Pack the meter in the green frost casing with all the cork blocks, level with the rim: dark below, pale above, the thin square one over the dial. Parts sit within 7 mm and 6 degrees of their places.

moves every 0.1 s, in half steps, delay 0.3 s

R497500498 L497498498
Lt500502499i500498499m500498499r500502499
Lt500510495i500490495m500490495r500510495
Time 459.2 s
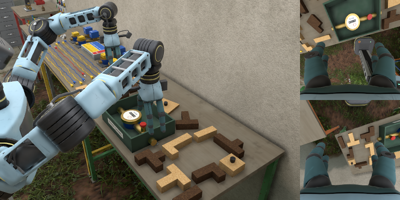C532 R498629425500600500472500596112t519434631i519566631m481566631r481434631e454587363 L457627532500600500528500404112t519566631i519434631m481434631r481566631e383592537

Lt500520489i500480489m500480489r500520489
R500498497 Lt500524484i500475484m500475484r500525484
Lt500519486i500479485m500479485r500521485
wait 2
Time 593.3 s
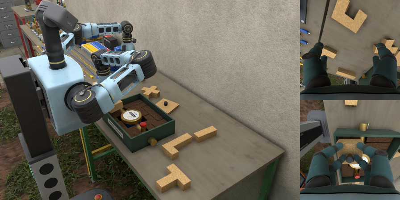C532 R445684548510599498581493559030t519477631i519523631m481516634r481483634e491615493 L464678644500600500587500450112t519569629i519431629m481431630r481569629e394619612

hold
R497504498
hold
hold
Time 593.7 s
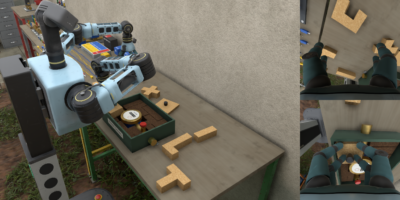C532 R445692547512599498580492559030t519477631i519523631m481516634r481484634e490618496 L464678644500600500587500450112t519569629i519431629m481431630r481569629e394619612

hold
Rt500501500m500508500r500492500
Rm500512500r500488500
Rt500502500
Rm500506500r500494500
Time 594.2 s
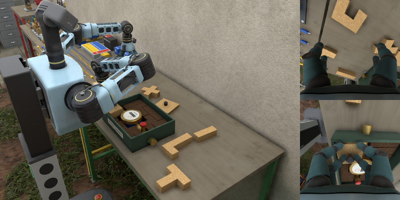C532 R444693547511599498580492559030t519477631i519523631m481517634r481484634e490618496 L464678644500600500587500450112t519569629i519431629m481431630r481569629e394619612

Rm500498500r500499500
Rt501500500m500495500r500505500
Rm500495500r500510500
Rt501498501m500496500r500510501
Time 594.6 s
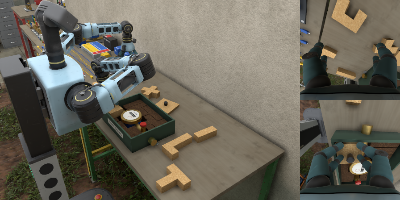C532 R444693547511599498580492559028t518478631i519523631m481527634r481474634e490618496 L464678644500600500587500450112t519569629i519431629m481431630r481569629e394619612

Rr500507500
Rt500497500r500500501
Rt500496500r500496499
Rt499496499r500495499
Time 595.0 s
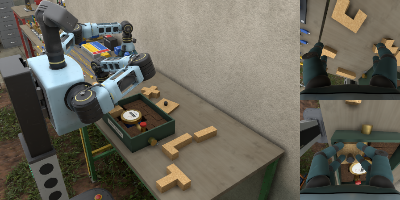C532 R444693547512599498580492559028t519478631i519523631m481522634r481481634e490618496 L464678644500600500587500450112t519569629i519431629m481431630r481569629e394619612

Rt499498500r500494499
Rt499500500r500498500
Rt500502500m500501499
R500482497t501504500i500499500m500501497r500500498
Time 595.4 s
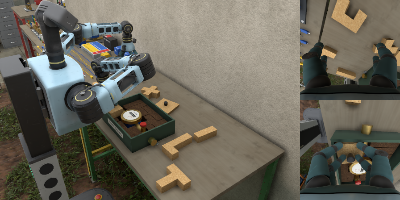C532 R444693548512599498580492559031t519475631i519523631m481521634r481481634e490618496 L464678644500600500587500450112t519569629i519431629m481431630r481569629e394619612

R500450497t501503500
R500438497
R500452497
hold
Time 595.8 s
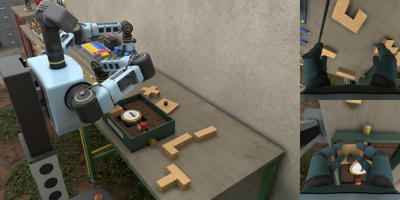C532 R444691548511599498580492559029t518477631i519523631m481521632r481478633e490617495 L464678644500600500587500450112t519569629i519431629m481431630r481569629e394619612

hold
hold
hold
R515506491495504516500t500494500i500506500m500506500r500494500
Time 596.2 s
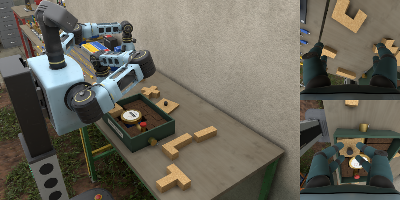C532 R444684548511599498580492559028t519478631i519522631m481522631r481478631e490615494 L464678644500600500587500450112t519569629i519431629m481431630r481569629e394619612

R530510488491508531500t500483500i500517500m500517500r500483500
R538514486491510538500
R535514487492508534500
R523512490495506524500
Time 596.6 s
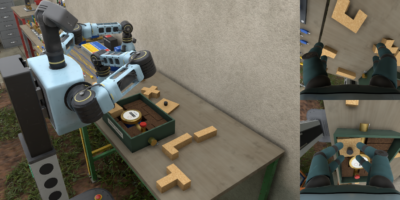C532 R446685547505600496581499558038t519472631i519527631m481527631r481473632e493617492 L463678644500600500587500450112t519569629i519431629m481431630r481569629e394619612

R510508493496504515500
R504504495
hold
hold
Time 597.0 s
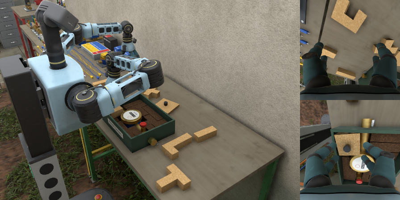C532 R450687545488599492583515554061t519461631i519538631m481538631r481462632e499623487 L464678644500600500587500450112t519569629i519431629m481431630r481569629e394619612

hold
hold
R498516499
R498534499
R500542497
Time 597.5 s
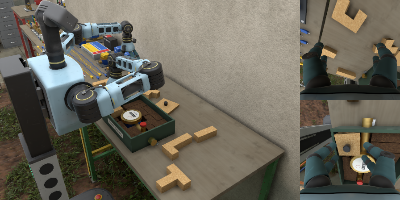C532 R451687545487599492583516554061t519461631i519539631m481538631r481462631e499623486 L464678644500600500587500450112t519569629i519431629m481431630r481569629e394619612

R498538496
R493524492
R489512489
R489504489
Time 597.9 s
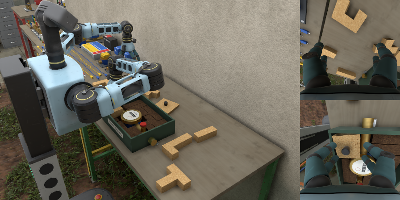C532 R451692545487599491583516554061t519461631i519539631m481538631r481461631e499625487 L464678644500600500587500450112t519569629i519431629m481431630r481569629e394619612

R493494492
R498466499
R503438500
R503442500498500499500
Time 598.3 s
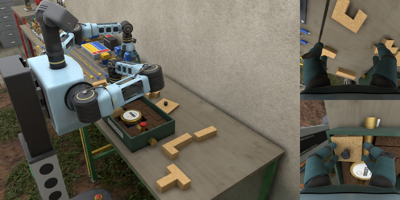C532 R449695544487599492583516554061t519461631i519539631m481539631r481461631e499627487 L464678644500600500587500450112t519569629i519431629m481431630r481569629e394619612

hold
hold
hold
hold
